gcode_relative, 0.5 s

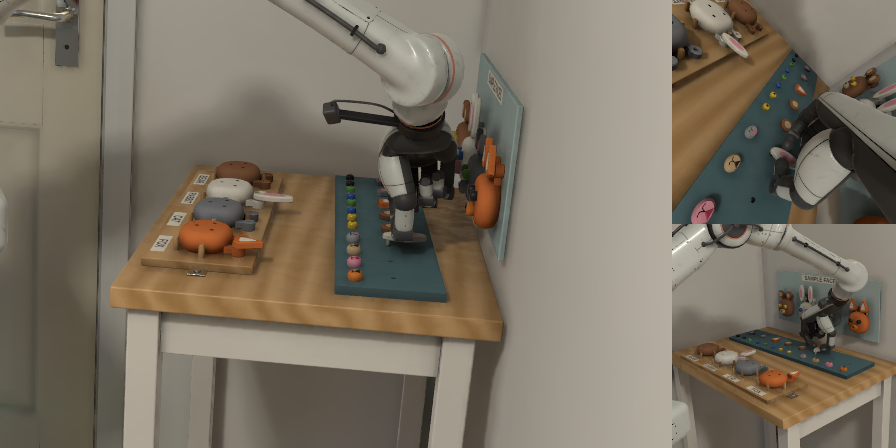R 702 -229 12, 10 -4 -99, 39 92 0, 5, tips 24 47 155, 25 85 157, 9 62 96, -14 58 86, -30 57 77. Base. Camera 6 -1567 460, 39 88 -28, 92 -38 8

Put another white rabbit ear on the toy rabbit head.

G91 G1 X-20.0 Y47.1 Z33.1 A-1.0 B0.5 C-0.1 S0.0
M100 (middle) 0.0 0.5 -2.4
M100 (ring) -1.1 1.9 -2.3
M100 (little) -0.4 1.0 -2.1
